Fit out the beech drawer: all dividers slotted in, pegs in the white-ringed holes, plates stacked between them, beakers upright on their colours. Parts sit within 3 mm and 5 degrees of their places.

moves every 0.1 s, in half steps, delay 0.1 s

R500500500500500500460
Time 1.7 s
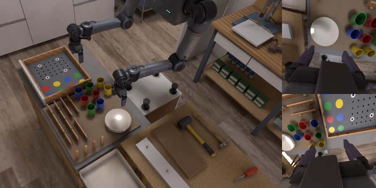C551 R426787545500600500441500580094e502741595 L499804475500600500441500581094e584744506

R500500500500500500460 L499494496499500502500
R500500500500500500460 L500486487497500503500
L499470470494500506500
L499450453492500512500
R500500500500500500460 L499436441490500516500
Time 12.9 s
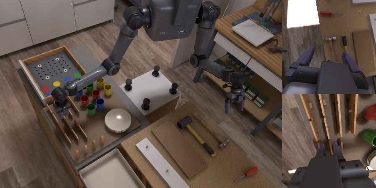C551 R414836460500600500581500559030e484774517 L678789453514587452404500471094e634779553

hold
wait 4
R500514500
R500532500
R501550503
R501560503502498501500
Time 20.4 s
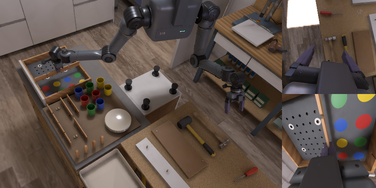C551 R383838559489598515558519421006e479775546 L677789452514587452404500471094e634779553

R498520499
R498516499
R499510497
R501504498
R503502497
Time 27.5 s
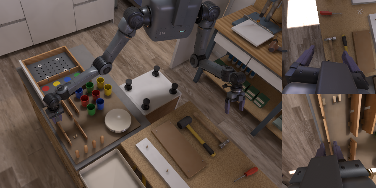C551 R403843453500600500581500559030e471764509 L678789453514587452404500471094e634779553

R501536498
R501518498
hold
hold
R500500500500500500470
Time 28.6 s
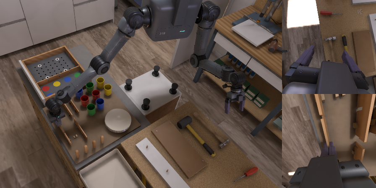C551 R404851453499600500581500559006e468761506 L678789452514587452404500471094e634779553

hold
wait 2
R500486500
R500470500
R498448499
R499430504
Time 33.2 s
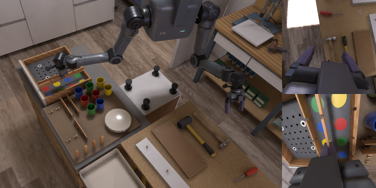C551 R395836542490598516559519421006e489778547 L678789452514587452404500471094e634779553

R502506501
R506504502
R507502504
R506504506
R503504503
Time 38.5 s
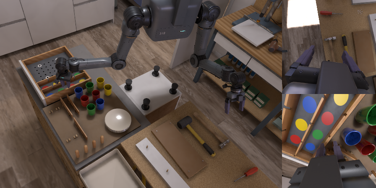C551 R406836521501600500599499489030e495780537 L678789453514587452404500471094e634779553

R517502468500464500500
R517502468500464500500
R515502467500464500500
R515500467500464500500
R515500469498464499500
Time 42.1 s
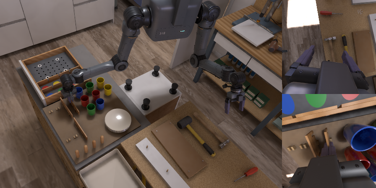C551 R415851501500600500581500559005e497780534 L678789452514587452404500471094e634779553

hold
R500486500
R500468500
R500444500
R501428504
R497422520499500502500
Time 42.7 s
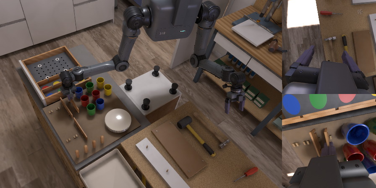C551 R415842501500600499581500559005e499781534 L678789452514587452404500471094e634779553

R495430540
R489452570497500503500
R486476592494500504500
R487492603496500507500
R484498604496500507500
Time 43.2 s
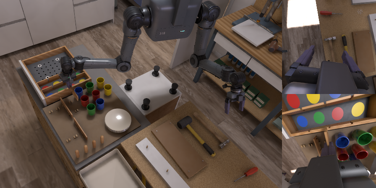C551 R413829518497600496580505559005e503781533 L678789452514587452404500471094e634779553

R484500604496500507500
R484500604496500507500
R484500604496500507500
R483500602496500507500
R485504594498500506500
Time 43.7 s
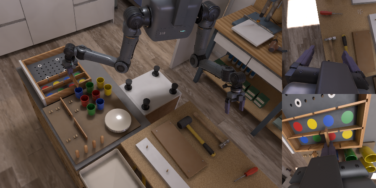C551 R409829547490599491580514559005e502781531 L678789452514587452404500471094e634779553

R488510580499500504500
R493518552499500504500
R495522528
R499518510
R501512504500500500500
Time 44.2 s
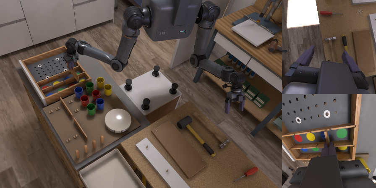C551 R406833563487599489579517559005e496780533 L678789452514587452404500471094e634779553

R500506500
hold
hold
R500500500
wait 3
R500508500
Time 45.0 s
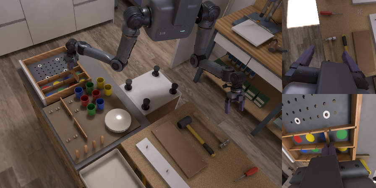C551 R406834563487599489579517559005e496780533 L678789452514587452404500471094e634779553

R499516502
R501516503
R502512501
R501508496
R502502494
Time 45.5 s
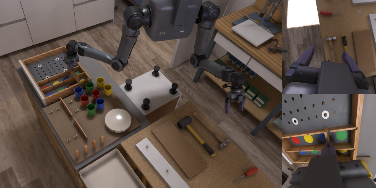C551 R407838563487599489579517559005e497780534 L678789453514587452404500471094e634779553

R504502495
R504502495
R503506497
R501512496
R501518498
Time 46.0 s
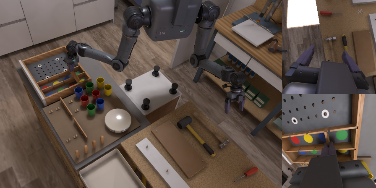C551 R407839563486598489579517559005e498780534 L677789453514587452404500471094e634779553

R500520500
R501518503
R501512503e499500510
R503506503
R504502506
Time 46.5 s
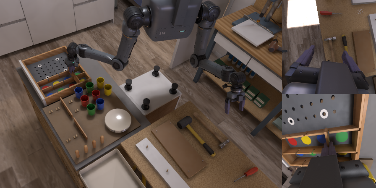C551 R407843563487599489579517559005e497780535 L678789452514587452404500471094e634779553

R505502504
R505502504
R500504500
R495504496
R495504496
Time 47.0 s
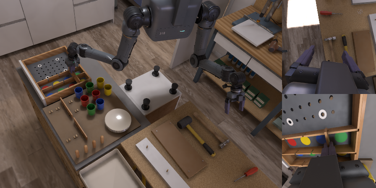C551 R407843563487598489579517558005e497780535 L678789452514587452404500471094e634779553

R498504499
R503502503
R507502504503502497500
R506504502508500488500
R502506501513498481500
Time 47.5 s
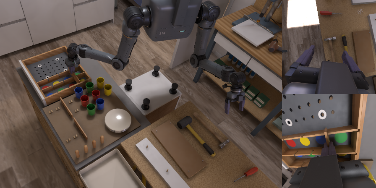C551 R408844563488599491580515558005e498781536 L678789452514587452404500471094e634779553

R498508499513498481500
R498510499511498487500
R498516499
R500522500
R501520498500500500500
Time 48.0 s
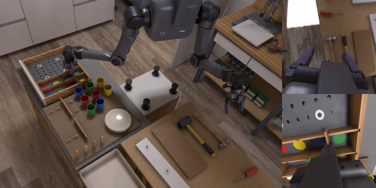C551 R407848563500600499580500560005e494780545 L678789452514587452404500471094e634779553

R500516500
hold
R500502500
hold
hold
R500502500500500500521
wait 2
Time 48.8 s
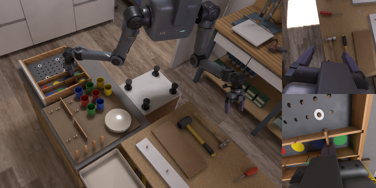C551 R407850563500600500580500559005e494780546 L678789452514587452404500471094e634779553

hold
hold
hold
R500492500
R500480500
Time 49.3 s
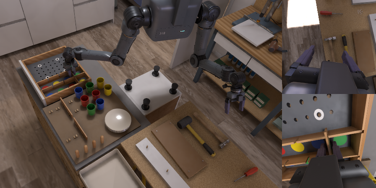C551 R407850563501600499580500560026e494780546 L678789453514587452404500471094e634779553

R501462496
R499440491
R498438470500500500504
R497452440
R499472415
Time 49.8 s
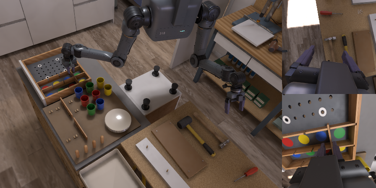C551 R407837558500600500580500560026e495780543 L677789453514587452404500471094e634779553

R499492403
R496502398
R497504396
R497502396
R497502396
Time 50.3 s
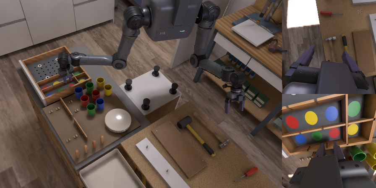C551 R406836531500600500580500560030e497780538 L678789453514587452404500471094e634779553

R496502398
R496502398
R496502404
R497502415
R499502434
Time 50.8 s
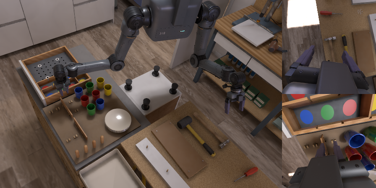C551 R405836504500600500580500559030e492779533 L678789452514587452404500471094e634779553

R500502456
R499500470
R499500483
R499500491
hold
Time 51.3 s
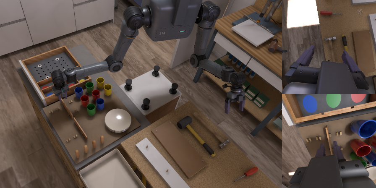C551 R405836494500600500580500560030e488778529 L678789452514587452404500471094e634779553

hold
hold
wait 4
R500514500
R500530500
R501548498501500503500
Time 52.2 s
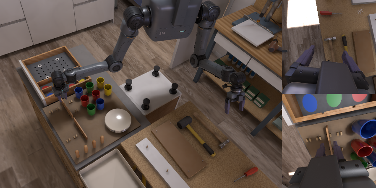C551 R405839494500600500580500560030e488777528 L678789452514587452404500471094e634779553

R501560498
R502554501e490498505
R500536500
R499518502
hold
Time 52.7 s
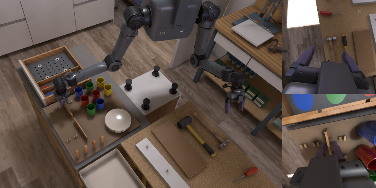C551 R405851494499600500580500560030e486777529 L677789453514587452404500471094e634779553

hold
R500500500500500500470
hold
hold
hold
hold
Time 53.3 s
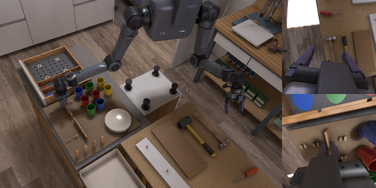C551 R405851493499600500580501560011e486777529 L678789452514587452404500471094e634779553

hold
hold
hold
R500486500
R500470500
R500448500
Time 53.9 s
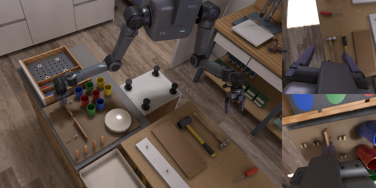C551 R405849494499600500580501560005e487777529 L678789453514587452404500471094e634779553

R499430502
R495422515
R489428532499500502500
R482450561497500503500
R476474585496500505500
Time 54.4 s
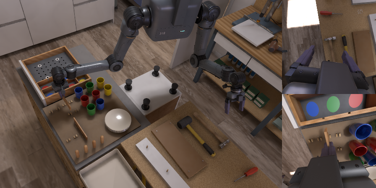C551 R403831499498600499580502560005e489778530 L678789452514587452404500471094e634779553

R474490597496500507500
R471496598496500507500
R471500598496500507500
R471500600496500507500
R471500600496502507500
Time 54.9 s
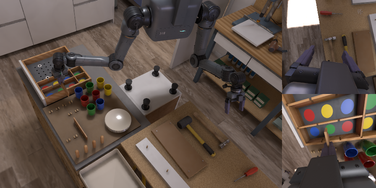C551 R396829525492599494580510559005e491779533 L678789452514587452404500471094e634779553

R472500596496500507500
R473504586497500508500
R478512571498500506500
R487518546499500504500
R494522523
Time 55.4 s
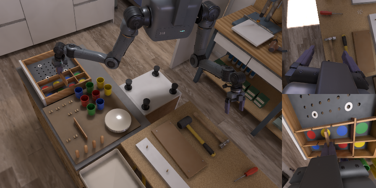C551 R389831548486599491579517559005e486777536 L678789453514587452404500471094e634779553

R499518508499500502500
R499512502
R500506500
hold
R500500500
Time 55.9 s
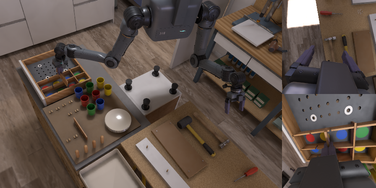C551 R389834550485598490579518559005e485777537 L678789452514587452404500471094e634779553

hold
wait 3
R500508500
R500516500501500498500
R500516500
R498512499
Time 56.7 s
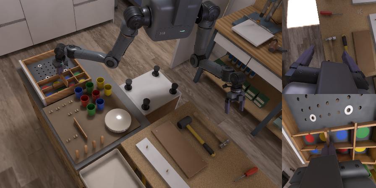C551 R389836550486599490579517559005e485777537 L678789452514587452404500471094e634779553

R501508498
R504504495
R506502494
R506502494
R503506497
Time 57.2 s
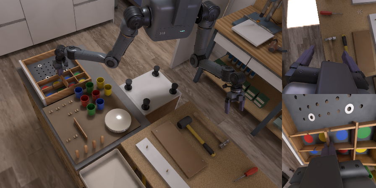C551 R389838550486599491579517559005e486777537 L677789452514587452404500471094e634779553

R501512498
R500518500
R500520500
R499518502e496500511
R499512502
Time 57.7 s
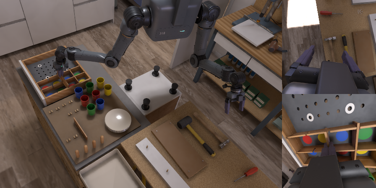C551 R389841550486599491579517559005e486777538 L678789453514587452404500471094e634779553

R503506503
R505502504
R507502504
R505502504
R500504500
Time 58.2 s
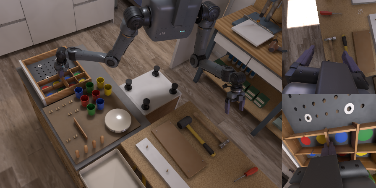C551 R390843550486598490579517558005e486778539 L678789452514587452404500471094e634779553

R495504496
R495502496
R498502499
R503504503501502498500
R507504504504502495500
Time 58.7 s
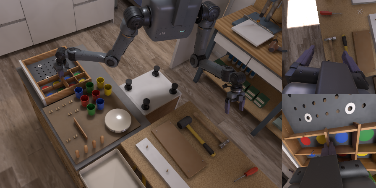C551 R390844550486599490579517559005e485777539 L678789453514587452404500471094e634779553

R504504501508500488500
R500506500512498483500
R498508499512498483500
R498508499510500489500
R498514499506500494500
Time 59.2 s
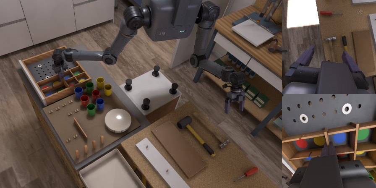C551 R390845550497600498580503559005e480775543 L677789452514587452404500471094e634779553

R501522498
R500520500
R498516499
R498508499
hold
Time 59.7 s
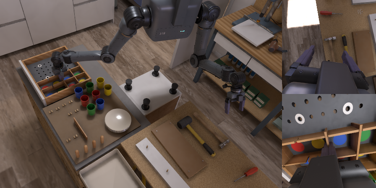C551 R390850550500600501581499559005e478774545 L678789453514587452404500471094e634779553

hold
R500502500500500500521
hold
hold
hold
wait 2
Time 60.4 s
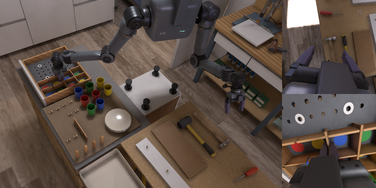C551 R390851550500600501580499559020e478774545 L678789452514587452404500471094e634779553

hold
hold
R500498500
R500486500
R501472498
